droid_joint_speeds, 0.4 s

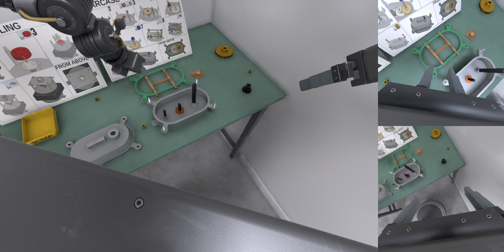R joints -27 143 56 141 -48 7 -15, 428 -186 346, 44 24 -86, 48 -88 0, 110. L joints 115 52 -122 128 -58 -23 -27, 523 314 163, 50 -6 -86, -13 -99 0, 34. Torso joints 763. Base. Head 16 60. Camera 114 18 592, 48 14 -87, 27 -96 0

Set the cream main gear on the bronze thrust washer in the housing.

[0.00, 0.00, 0.00, 0.01, 0.00, 0.00, 0.01, 0.00, -0.02, 0.08, -0.02, -0.05, 0.03, 0.00, -0.10, 0.69, 0.001, 0.000, 0.000, 0.000, 0.00, 0.00]
